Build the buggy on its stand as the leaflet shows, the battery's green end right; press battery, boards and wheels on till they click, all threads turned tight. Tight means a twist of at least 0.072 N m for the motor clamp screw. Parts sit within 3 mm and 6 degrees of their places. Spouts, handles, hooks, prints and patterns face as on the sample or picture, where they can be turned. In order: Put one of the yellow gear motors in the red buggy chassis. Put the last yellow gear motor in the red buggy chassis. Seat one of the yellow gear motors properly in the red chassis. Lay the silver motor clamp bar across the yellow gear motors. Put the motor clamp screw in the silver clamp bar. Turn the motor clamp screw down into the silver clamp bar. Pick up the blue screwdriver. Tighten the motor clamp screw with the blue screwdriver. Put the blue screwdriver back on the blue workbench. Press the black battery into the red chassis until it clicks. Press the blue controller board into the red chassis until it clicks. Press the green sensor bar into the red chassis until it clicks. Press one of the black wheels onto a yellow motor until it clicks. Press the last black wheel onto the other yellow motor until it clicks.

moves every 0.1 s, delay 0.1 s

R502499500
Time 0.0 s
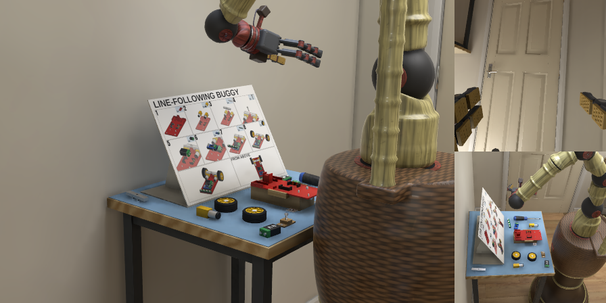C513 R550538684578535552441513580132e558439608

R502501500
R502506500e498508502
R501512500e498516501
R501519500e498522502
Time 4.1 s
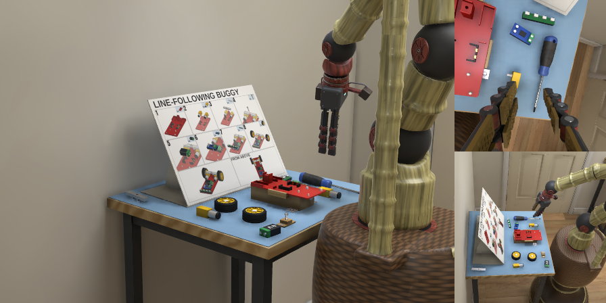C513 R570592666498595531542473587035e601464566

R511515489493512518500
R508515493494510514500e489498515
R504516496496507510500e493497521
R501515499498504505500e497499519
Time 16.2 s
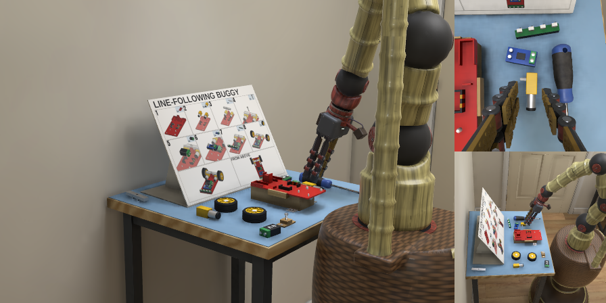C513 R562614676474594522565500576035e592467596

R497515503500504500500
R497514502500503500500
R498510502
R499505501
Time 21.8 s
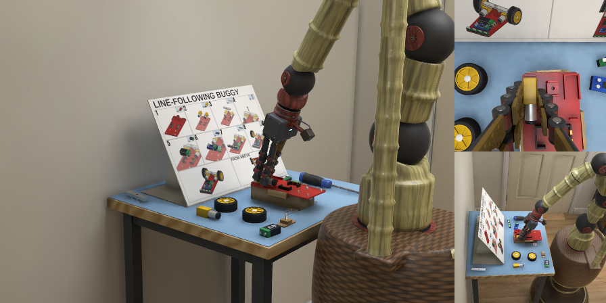C513 R525610654473594522564500577018e587463592

hold
hold
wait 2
R501498500500500500510
R502498500500500500504
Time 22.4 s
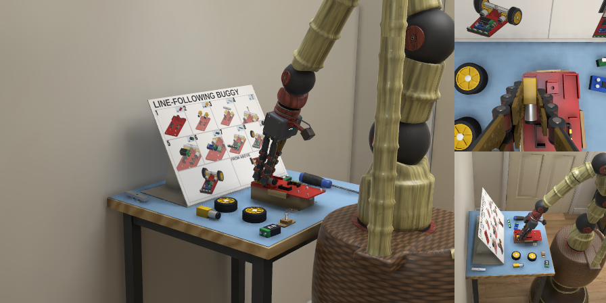C513 R525610654473594522563500577018e588463591

hold
hold
R501499501
hold
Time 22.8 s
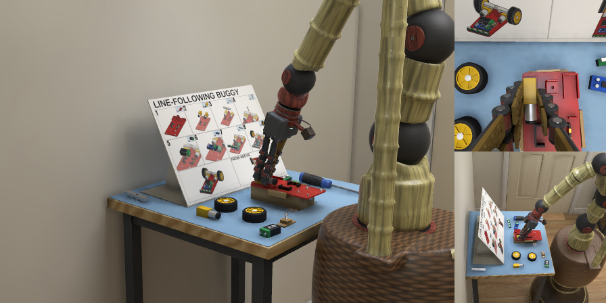C513 R525610654473594522563500577020e588463591

hold
hold
hold
R501496500
R501493500
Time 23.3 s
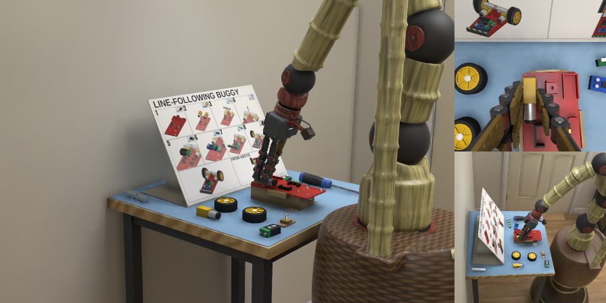C513 R525610655474594522564500577022e588463591

R501487500
R500483498
R495484493500499500500
R488488487499498499513
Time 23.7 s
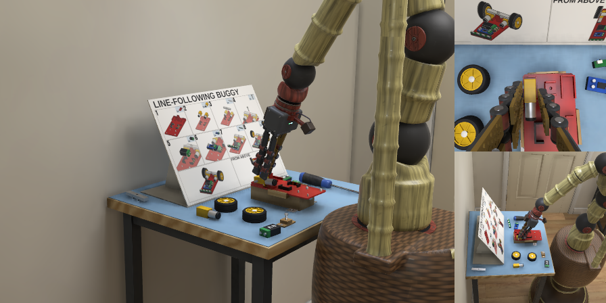C513 R525605654473594522564500577022e591462588

R478495476499497499500
R468500468499497499500
R462504461499498500500
R459505457499498501500
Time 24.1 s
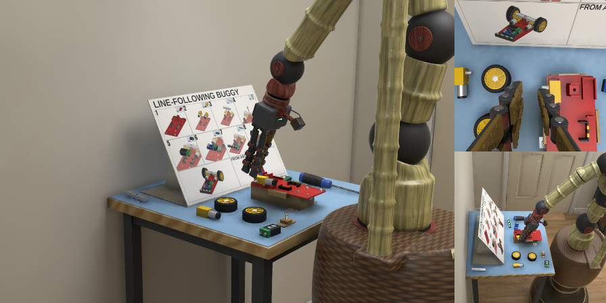C513 R516603645474594521561499579023e590461587

R460505457
R462505461500499502500
R468509469
R476511479
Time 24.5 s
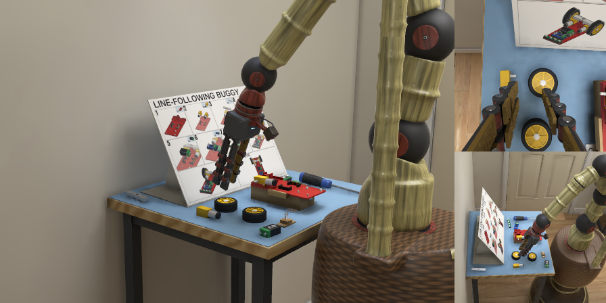C513 R498605628474594521560499580035e583463588

R486511490
R494509497
R499504500
hold
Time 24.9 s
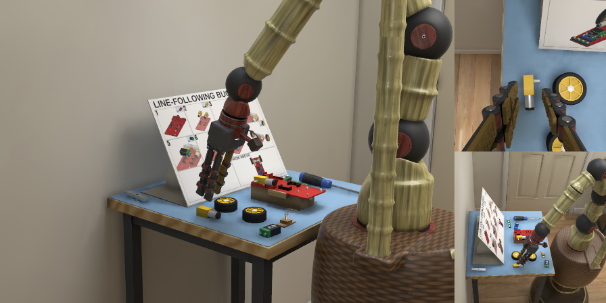C513 R491610622473594521560500580035e575465590

hold
hold
R501502499
R501506499
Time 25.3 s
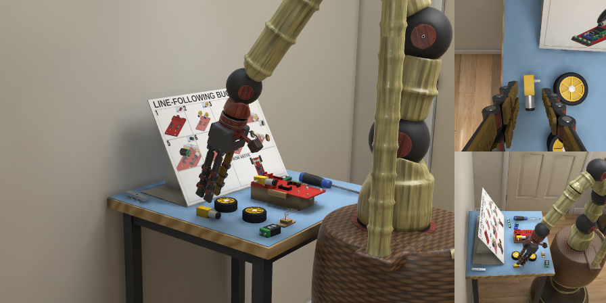C513 R491610622473594520559500580035e575465590

R500511499
R499515500
R499517501
R498515502
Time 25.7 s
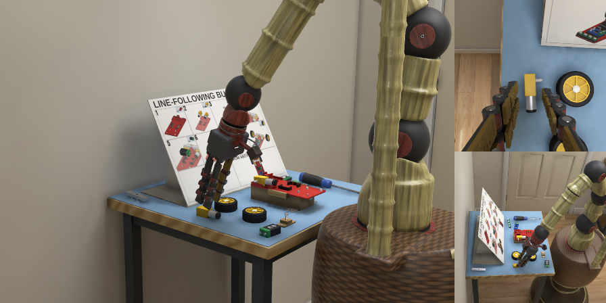C513 R490616621473594520559500580035e571467591

R499510502
R499504502
R501501501
hold
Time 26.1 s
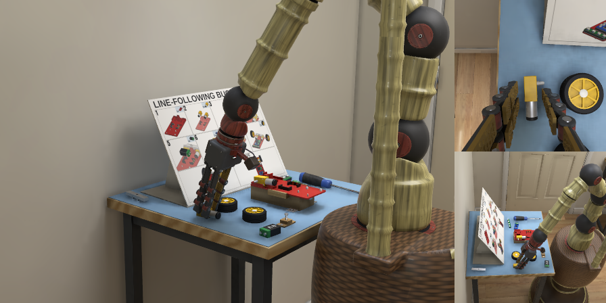C513 R489621622473594520559500580035e566470592

hold
R501498500500499500475
hold
hold
